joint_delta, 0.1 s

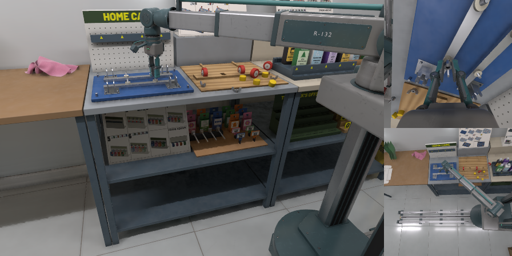R joints 45 90 174 175 0 -90 -76, 621 -574 868, 0 0 -100, 51 -86 0, 17. Torso joints 605. Base. Camera 744 518 1202, -23 -84 -49, -97 25 1

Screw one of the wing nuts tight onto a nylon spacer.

R500494500500501506500483 B500500500
